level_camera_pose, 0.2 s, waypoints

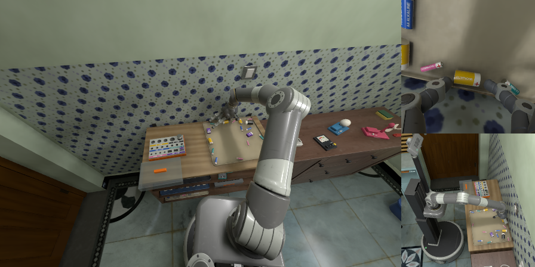R 197 758 742, -8 98 19, -92 0 -40, 56, tips 0 -40 176, 30 125 157, 0 38 178, -30 124 158. Base. Camera 1651, 0 78 62, 100 0 0
R549689435492598519408500460056t500500500i500500500m500500500r500500500 B500500500

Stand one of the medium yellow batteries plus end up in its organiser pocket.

R549692436492598519408500460055t500499500r500501499
